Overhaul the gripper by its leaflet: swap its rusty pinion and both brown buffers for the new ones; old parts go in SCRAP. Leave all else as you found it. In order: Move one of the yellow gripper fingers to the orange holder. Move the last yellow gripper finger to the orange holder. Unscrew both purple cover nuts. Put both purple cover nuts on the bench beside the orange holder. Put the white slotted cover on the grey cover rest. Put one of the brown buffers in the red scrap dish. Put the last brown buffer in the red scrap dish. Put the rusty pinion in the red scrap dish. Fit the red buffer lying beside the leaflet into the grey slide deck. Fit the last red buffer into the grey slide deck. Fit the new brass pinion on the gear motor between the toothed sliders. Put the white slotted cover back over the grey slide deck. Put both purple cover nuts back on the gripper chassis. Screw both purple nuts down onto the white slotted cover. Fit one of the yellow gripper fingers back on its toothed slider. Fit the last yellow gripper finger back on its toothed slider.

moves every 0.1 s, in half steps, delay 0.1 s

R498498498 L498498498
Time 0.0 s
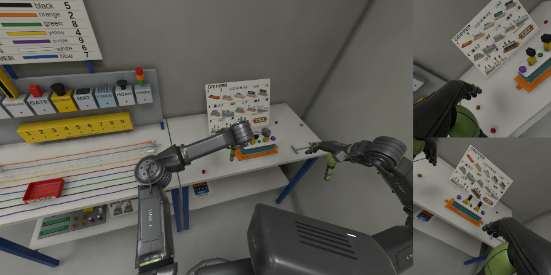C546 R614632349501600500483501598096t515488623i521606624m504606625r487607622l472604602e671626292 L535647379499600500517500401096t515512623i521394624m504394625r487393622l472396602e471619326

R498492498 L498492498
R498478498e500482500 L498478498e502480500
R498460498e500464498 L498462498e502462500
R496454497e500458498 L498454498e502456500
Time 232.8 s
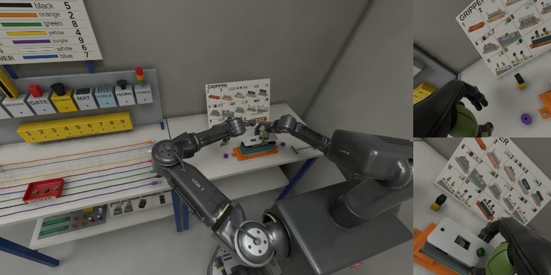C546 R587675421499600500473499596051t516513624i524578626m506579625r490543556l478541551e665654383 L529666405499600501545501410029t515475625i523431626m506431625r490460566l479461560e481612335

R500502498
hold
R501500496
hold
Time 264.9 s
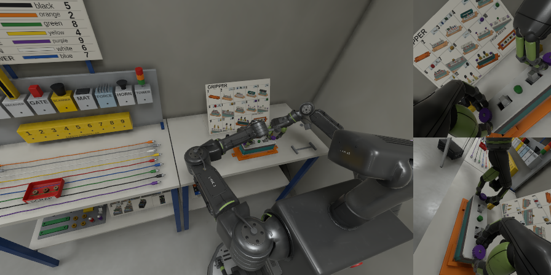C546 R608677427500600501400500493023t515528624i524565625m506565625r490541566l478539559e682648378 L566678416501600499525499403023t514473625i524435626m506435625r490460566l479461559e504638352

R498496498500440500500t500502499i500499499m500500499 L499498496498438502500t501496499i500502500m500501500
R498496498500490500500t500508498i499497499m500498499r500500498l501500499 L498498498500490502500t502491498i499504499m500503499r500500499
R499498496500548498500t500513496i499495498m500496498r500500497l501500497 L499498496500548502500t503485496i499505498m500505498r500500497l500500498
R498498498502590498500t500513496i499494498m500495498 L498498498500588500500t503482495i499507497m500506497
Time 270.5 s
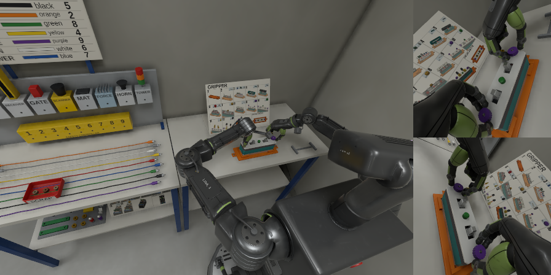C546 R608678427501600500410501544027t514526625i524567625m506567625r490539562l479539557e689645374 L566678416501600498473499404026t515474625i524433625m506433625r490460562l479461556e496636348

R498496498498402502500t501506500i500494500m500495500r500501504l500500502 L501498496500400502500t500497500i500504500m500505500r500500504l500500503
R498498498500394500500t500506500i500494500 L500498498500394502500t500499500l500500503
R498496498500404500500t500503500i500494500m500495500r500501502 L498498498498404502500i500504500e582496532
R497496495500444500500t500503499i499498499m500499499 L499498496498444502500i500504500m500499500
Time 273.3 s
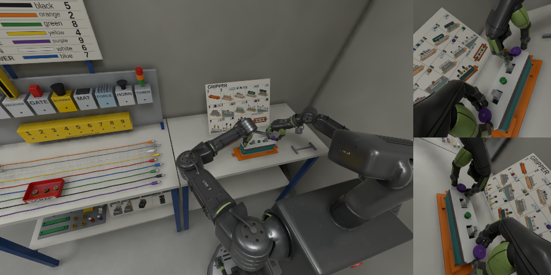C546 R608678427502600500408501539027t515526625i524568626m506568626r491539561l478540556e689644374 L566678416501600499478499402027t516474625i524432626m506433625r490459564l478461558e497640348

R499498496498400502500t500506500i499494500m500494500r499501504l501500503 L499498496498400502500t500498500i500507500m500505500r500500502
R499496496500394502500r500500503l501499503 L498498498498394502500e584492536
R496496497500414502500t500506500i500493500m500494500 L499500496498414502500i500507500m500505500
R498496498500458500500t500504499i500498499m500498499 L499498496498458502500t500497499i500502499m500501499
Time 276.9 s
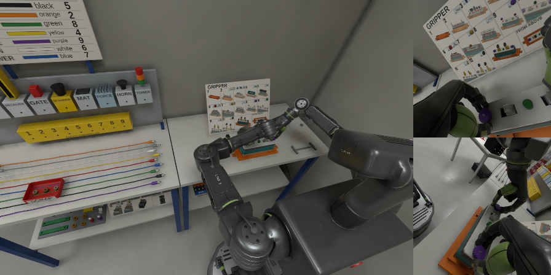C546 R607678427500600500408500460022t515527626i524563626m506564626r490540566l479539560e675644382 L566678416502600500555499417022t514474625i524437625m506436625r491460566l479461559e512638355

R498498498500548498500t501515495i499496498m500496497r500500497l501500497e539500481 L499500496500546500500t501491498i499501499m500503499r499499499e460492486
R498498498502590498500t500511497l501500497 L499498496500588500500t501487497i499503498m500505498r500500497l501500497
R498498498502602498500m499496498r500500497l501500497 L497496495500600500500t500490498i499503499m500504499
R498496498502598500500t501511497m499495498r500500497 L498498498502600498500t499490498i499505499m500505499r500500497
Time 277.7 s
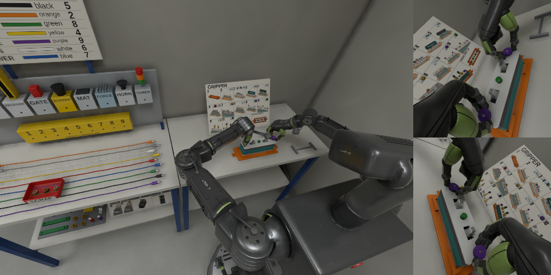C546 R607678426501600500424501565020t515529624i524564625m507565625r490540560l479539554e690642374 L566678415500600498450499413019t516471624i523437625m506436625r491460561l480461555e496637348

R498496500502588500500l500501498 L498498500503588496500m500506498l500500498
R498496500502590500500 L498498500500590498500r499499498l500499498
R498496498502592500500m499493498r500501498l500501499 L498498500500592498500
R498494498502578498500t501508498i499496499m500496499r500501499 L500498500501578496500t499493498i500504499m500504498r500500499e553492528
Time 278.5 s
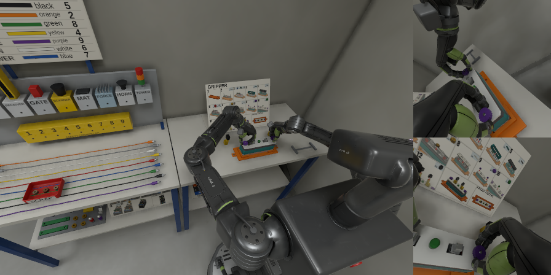C546 R607678426500600500498500600024t515527625i524565625m506566626r490541558l478540553e678647380 L566678416500600499402500479023t517473624i524436625m506435625r491461559l479461553e504638352

R500498498498412500500i500501500m500501500 L498498498500414500500i500499500
R500500498500414500500e540482478 L501498496500416500500
R500500498500416502500e529478484 L501496496498416500500e491506495
R500498498498412502500 L498496498498410498500
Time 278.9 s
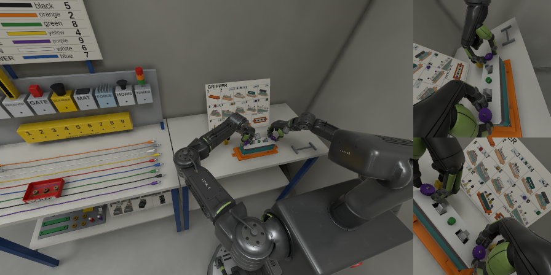C546 R607678426501600500439500579026t515526624i524567625m506568626r490541558l478540553e689644375 L566678416500600499433499426025t516474624i523434625m506433625r491460559l479461553e495635347

R500498498498408502500r500500502l501500502 L498498500500408500500i500499500r500500501l500500501
R498498498500404502500l501498503 L498496500500406502500r500500502l500500502
R498498498500404502500r500501504 L500498498498402502500r500500503l500500503
R498498498498400500500t500505500i500495500m500494500r500500507l500500505 L500498498498398500500t499500500i500505500m500505500r499499506l500500506
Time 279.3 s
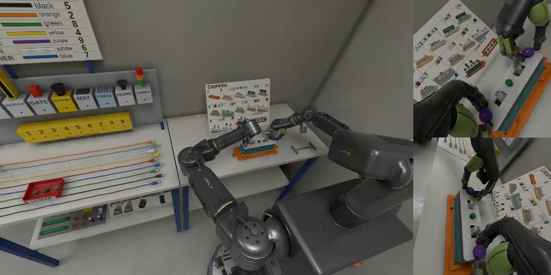C546 R608678426500600500403500522026t515526624i524567625m506568626r490541560l479539555e689642375 L566678416501600499495499400026t516474624i524433625m506433625r491461560l479461555e498636349

R496496497498392500500 L498498498498394502500i500505500
R497496495500414500500t500505500m500494500 L497498495498414502500i500505500m500505500
R499496496500458500500t500503499i499499500m500498499 L499498496498456502500i500505500m500501500
R499498496502514498500t500509497i499498499m500497498r500500498l501500499 L499498494500514502500t500496499i500501499m500502499l501500500
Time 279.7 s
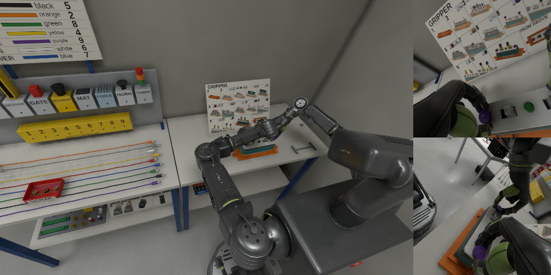C546 R607678427500600500409500458021t515528625i524563626m506564626r490540566l478539559e675643383 L566678416502600500558498418023t515475624i524438625m507437626r490460566l478461560e513637356

R498498498502570498500t500514496i499496498m500495497r500500497l501500497e557500472 L499498494500568500500t501490498i499502499m500504498r500500498l501500498
R500498498502598500500t501515496i499495498 L499498496500596500500t501486497i499505498m499507497r500500497l501500497e427496471
R500496498502602500500m499494497r500500497l501500497 L498498498502602500500t500488497i499507498
R498496500502598500500i499494499r500500497 L500498498502600498500i499508498r500500497l501500497
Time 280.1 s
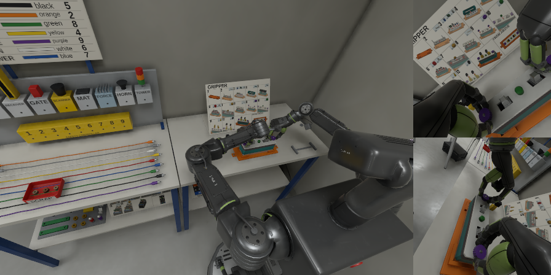C546 R608678426501600500400501508020t514530624i524564625m507565626r490540563l479539557e684642378 L566678416501600499511499401020t516472624i524437625m506437625r490460564l479461558e505637353

R498498500502594500500m499492497l500500498 L498498498500594498500t499489497m500506498r500500497e455494475
R498496500502590502500m500493498r500500497l500500498e512506490 L498498498500590498500l501500498
R500496500502588502500 L498498500500588498500r500500497l500500498
R498496500502588500500r499500497l500501498 L498498500501588496500
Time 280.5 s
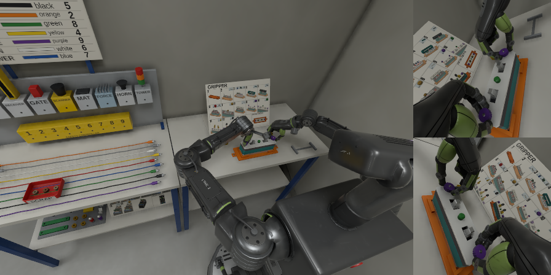C546 R607678426500600500428500570019t515530624i524564625m506564625r491540560l479539554e691642374 L566678416500600499445499417019t516472624i524438625m506437625r490460561l479461555e495636347

R498496500502588498500 L498498498501588496500r500499497l500500498
R498496500502590498500 L498500498501590496500
R498496498502590500500t501512497m500495498r500501499l500501499 L498500498500590498500t499490498i499507498m500505498e556502530
R498494498502566500500t501506499i500498499m500498499 L500498498502566498500t499496499i499503499m500502499
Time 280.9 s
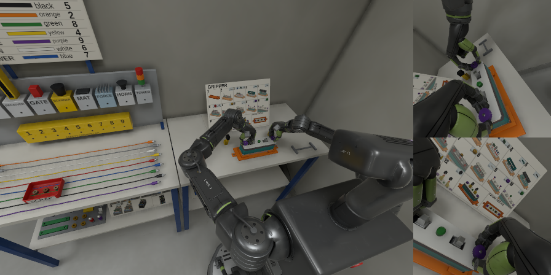C546 R607678426500600500487500599019t515529624i524563625m506563625r490540558l478540552e684644377 L566678416501600499405500468019t516472624i524438625m506438625r490459558l479461553e499639349

R498496498500528498500t500499500i500501500m500501500r500500501l500500501 Lt500501500i500499500m500499500r500501501l500500501
Rt501498500i500503500m500503500r500499501l500499501 L498498498t500502500i500497500m500497500
R498496498t501497500i500504500m500503500 Lt500502500i500497500m500497500
Lm500498500
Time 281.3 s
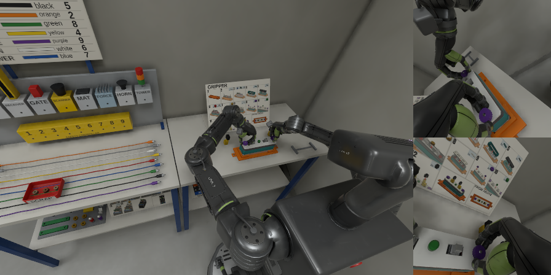C546 R607678426500600500507500600024t514527625i524565625m506566626r490540558l478540553e678646381 L566678416501600500401501488023t516474624i524436626m506436625r490460559l479461554e505638352

Lt500500499
Rm500501500r500500502l501500502 Lt500499500i500498500m500498500r500500502l500500502
R498498498500472500500r500500504 L498498498498474500500t499499500i500498500r500501503e481496491
R500498498500434500500l501499505 L498500498498436502500r500499504
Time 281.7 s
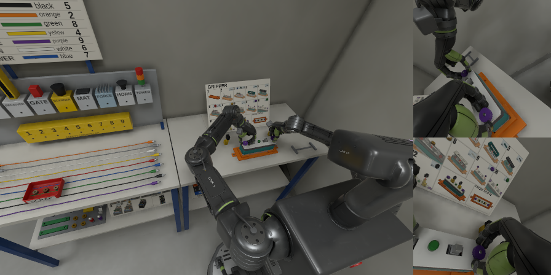C546 R607678427500600500504500600027t515526625i524568625m506568626r490540560l478540554e678646381 L566678416501600499401501486026t516475624i524434625m506434625r490460560l478461555e505638352

R502498498500414500500 L498498498500416502500r500499504l501500502
R501498496500414500500t500501500r500500502l500499504 L501496496500416500500
R500498498500416500500r500500502l500500502e535476481 L501496496500416500500r500500502
R500498500498414502500r500500502 L500498498500416500500r500500502l500500502e497514495
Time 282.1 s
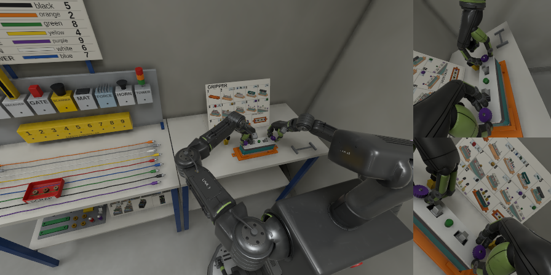C546 R607678426501600501447500585027t515526625i524568625m506568626r490540563l479539558e688644375 L566678416500600499426499433026t515474624i524433626m506433625r490459564l479461557e496635348

R500498500498412502500r500500502 L500498498500414500500e518548503
R498498498500410502500 L498500498498410500500e531542511
R498496498500410502500 L498496500498408500500l500500501
R498496498500408500500t500503500i499498500m500497500 L498496498498406502500t500498500i500503500m501502500e554492530
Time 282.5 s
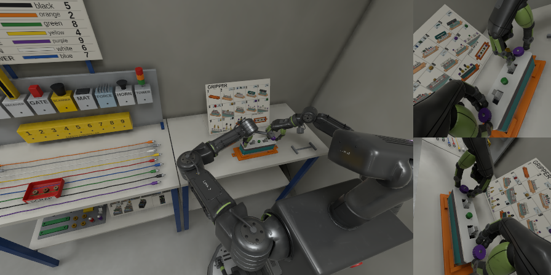C546 R607678426500600500406500534027t515526625i524568625m506568626r490540565l479539559e690641375 L566678416501600498482499402026t515474624i524433626m506433625r490460566l479461559e498640348

R499498496500402500500t500506500i499495500m500494500 L498498498498400502500t500500501i500505500m501505500
R499496496498394500500 L498500498497394504500t500501500i500506500e586490537
R496496497498422500500t500500499i500495500 L499500496499424504500i500506500m500505500
Rt499505498i500499499m500497498 L499498496500468502500i500506500m499500500
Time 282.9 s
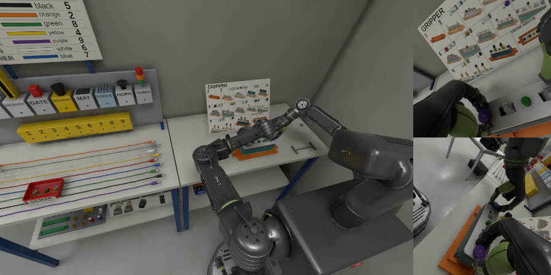C546 R607678427500600500407500463022t516528625i523564626m506564626r490540566l479539559e678642382 L566678416502600499552498415023t515475625i524437626m507436626r490460566l479461559e511639355

R499498496502526498500t499511497i500497499m500496498r500501499l500500499 L499498494498526500500
R501498496502578498500t499515497i499497499m500496498r500500497l501500497 L499498494498576500500t501494499i499502499m500503499
R501498496502598500500t500513497 L499498494500598500500t501490498i499505498m500506498r500500497l500499498
R500498498502598500500t502513497i499495499m500495498r500500497 L499498496502598498500t501486497i498507497m500507497l501500497e432500468
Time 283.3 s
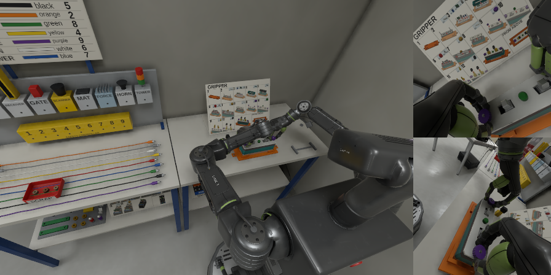C546 R607678427501600500401501483020t514529624i524564625m506563625r490540564l479539558e681642380 L566678416501600498535498406022t515475624i524439626m506436626r490460566l479461559e509639354

R498498500502594500500t504514496i499494498m500493497r500500497l501501498 L498498498502596498500i498509497l501499497
R498498500502592500500l500500498 L498498498500594498500r500500497l501499498e459492478
R498498498502590502500r500500497l500500498 L498498498500592498500t499489497l500500498
R498496498502588502500l500500498 L498498498501588496500r500500497l500500498
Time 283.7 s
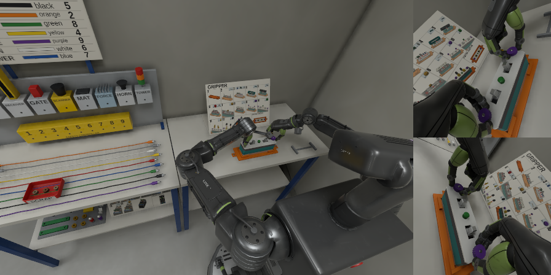C546 R608678426501600500419500558019t515530624i524564625m506563625r490540561l479539555e691641374 L566678416500600498457498410019t516472624i524439626m506438625r491459562l479460556e497638348

R498496500502588500500r500501497l500501498 L498498500501586496500i499508497r499500497l500500498
R496496499502588500500 L498498500503588496500
R496496499502590500500 L498498500503590496500m500505498r500499497l500499498
R498496500500590500500t502512497m500495499l500501499 L498498498501590496500t499490498i499506498e556490532
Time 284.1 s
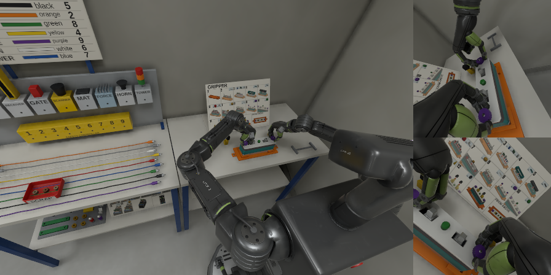C546 R607679426500600501471499596019t515529624i524564625m506563625r490541558l479540553e687642376 L566678416500600499411500454019t516473624i524439626m506438625r490460559l479460553e498640348

R498494500500562500500t501505499i500498500m500498500 L498498498501564496500t500496499i499503499m500502499r500500499l501500500
Rt500499500i500501500m500501500l500500501 L498498498500524498500t500501500i500499500m500499500r500501502l500501501
R498496498500474498500t501498500i500503500m500503499r500500501l500499501 L498498498500474500500t500503500i500497500m500497500
R498498498498432498500t501498500i500504500 L498496498500432502500m500497500
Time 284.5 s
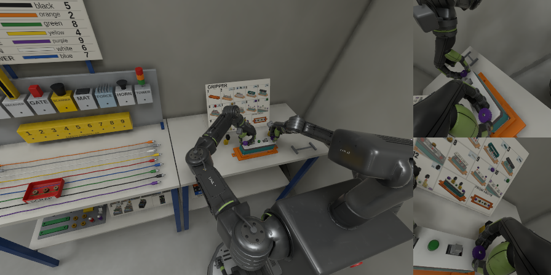C546 R607678427499600501503499600022t514527625i524564625m506564626r490541557l478541552e679644380 L566678416501600498401501486022t516474624i524438626m506437625r490460559l479460553e506639353

R500498498498414498500i500502500m500502500 L498496498500414502500
R502498498498412500500e548480473 L500496498500412500500t500499500
R502500498498412500500 L500498498500414500500t500498500e480502487
R500498500500412500500m500501500r500500502l500500502 L498498498500412500500i500498500m500499500l500500501e499516496
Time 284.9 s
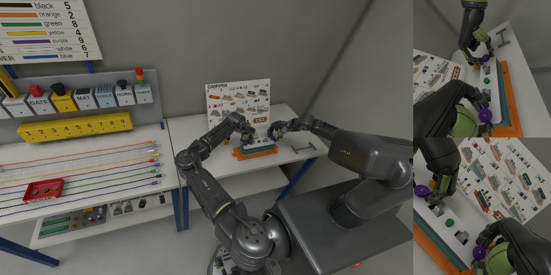C546 R607678426501600500445500583026t515526625i524567625m507567625r490541558l478540553e689641375 L566678416501600499428499431025t516475624i524436626m506435625r490460559l478460553e496637348

R498498500500412502500r500500504l501499504 L498496498498410500500i500496500r500500502l501500502
R498496498498410502500i500501500l500500503 L500496498498410500500m500499500
R499496496498408500500l500500503 L500498498500408502500
R498496498500406500500t500507499i500496500m500495500r500500504l500500503 L498498498500406502500t499496501i499506500m500504501r500500505l500501505
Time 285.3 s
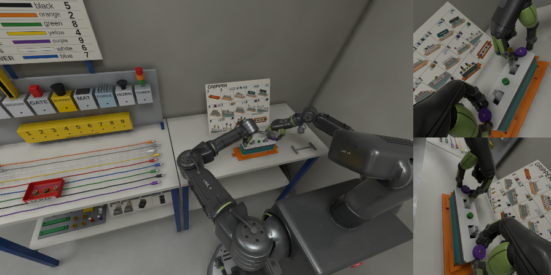C546 R607678426501600500405500531027t515525625i524567625m507568625r491541562l478540556e690640375 L566678416502600498486499401026t516474624i524432626m506434625r490460561l479460555e498639348

R498498498500400500500 L498498498498400502500t499500501i499506500e574496535
R499498496498396500500t500506500m500495500 L498498498497396504500t500501500i499506500m500504500
R499496496498432500500t500502500i500499500m500499500 L499498496497432504500i500504499m500501499
R499496496500480500500t500508498i499498499m500497498r500500499l501500499 L499498494498480502500t501491498m500503498l500500499
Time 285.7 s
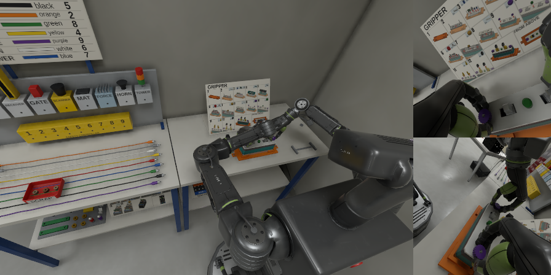C546 R607678427500600500408500461022t515528625i524564625m506564626r491541566l478539559e677641382 L566678416502600500554499416023t515475625i524438626m506436626r490460566l479461560e512639355

R499498496502538498500t501513496i499496499m500496498r500500497l501500497e533498485 L499498494498536500500t501487498i499504499m500505498r500500497l501500498
R498498498502584498500t501514495i499495498m500495497 L499498496500582500500i499504499l501500497e433494476
R498498498502598500500t501514496i499494498m499494498r499500497 L499496496502600498500i499505498m500506498r500500497
R498498498502596502500r499500497l500500498 L498498498502596498500t500489497i499507498m500507498r500500497l501500497
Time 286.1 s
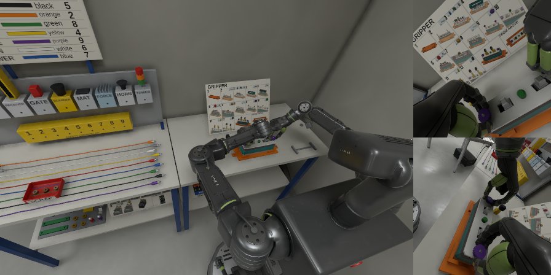C546 R608678427501600501400501496020t514530624i524564625m507564625r491540563l479539556e682641380 L566678416501600498522498402020t516471625i524437626m506436625r490460563l479461557e507638353

R498498500502594502500t502513497l500500498 L498498500500594498500t499488496i499508497m500508497r500500497
R498498500502590500500i499494499m500494498r500500497l500501498 L498498500500592498500t499487496r500500497l501500497e462488480
R498496500502590500500 L498498500503590496500r500500497
R498496500502590502500r500501497l500501498 L498498500503588496500l500500498
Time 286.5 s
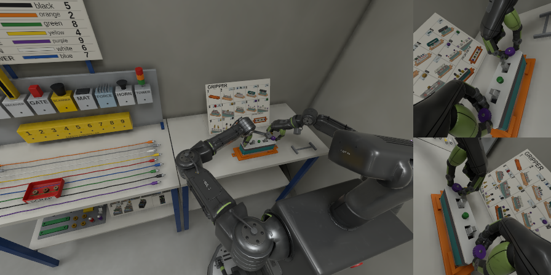C546 R607678426501600501420500561019t514529624i524564625m506563625r490540560l479540554e691639374 L566678416500600498454498411019t516472624i524438625m507437625r491460560l480461554e496638348

R498496500502588502500 L498498500500586498500r499499498l500499498
R498496500502588500500 L498498500500588498500
R498496500502590500500t503514496r500501498l500501498 L498498500501592496500
R498496500500586500500t502511497i499496499m500496499r500501499l500501499 L500498498501588496500t500490498i499505499m499505498r500499499l500499499e556496528
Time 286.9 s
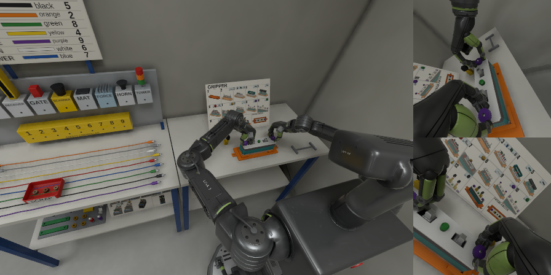C546 R607678426499600501474499597019t514529624i524564625m506563625r490541557l478541552e687641376 L566678416500600498409499458019t516472624i524438625m507437625r490460558l479460552e498639349

R498496498500556498500t501504499i500499499m500499499l501500500 L500498498501554496500t500497499i500502499m500502499r501500500l500501500
Rt500499500i500501500m500501500r500499501l500499501 L500498498500520498500t500501500i500499500m500499500r500500501l500501500
Rt500497500i500503500m500503500 Lt499503500i500497500m501496500r500501501
Ri500503500m500503500 L500498498500500500500i500497500
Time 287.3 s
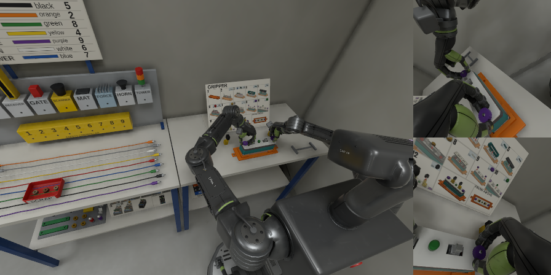C546 R607678426500600501507499600022t513527625i524564625m506565625r490541557l478541552e679642381 L566678416501600499401501489022t517473625i525437625m506436625r491460558l479461552e506639353

hold
Lm500499500
R500498498500494500500t501499500r500500502l501500502 L498496498500494500500
R500498498498464500500t501500500r500501504l501500503 L498496498500462500500
